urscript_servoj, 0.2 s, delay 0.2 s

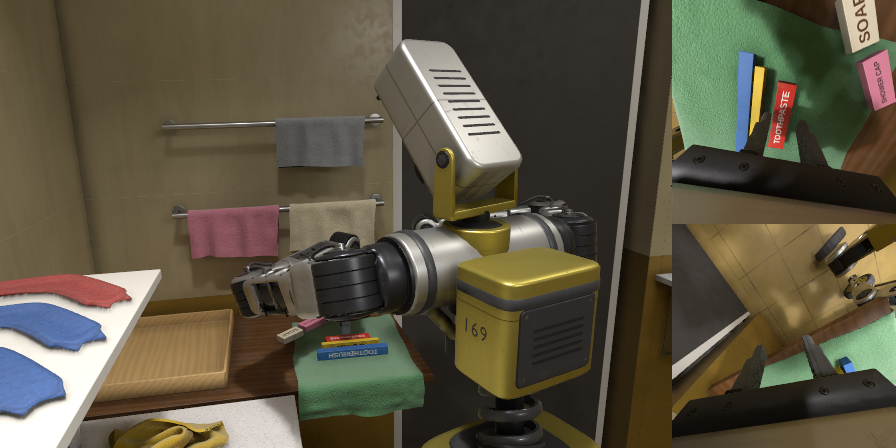R joints 85 46 -92 107 85 -86 5, 423 -178 81, 0 1 -100, -84 54 1, 51. L joints 70 15 -76 84 69 -96 -44, 467 29 55, 3 1 -100, 94 -34 2, 36. Torso joints 410. Base. Camera -528 501 571, 89 -41 -23, -42 -91 -3
servoj([1.4786, 0.8013, -1.6019, 1.8752, 1.4863, -1.4947, 0.0802]) # right
rq_move(136) # right
servoj([1.2290, 0.2660, -1.3337, 1.4739, 1.1995, -1.6717, -0.7654]) # left
rq_move(172) # left
set_torso([0.410])
set_base([0.000, 0.000, 0.0000])

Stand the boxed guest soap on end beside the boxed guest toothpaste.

servoj([1.2834, 0.3533, -1.3829, 1.5722, 1.1155, -1.6467, -0.9641]) # left
rq_move(144) # left
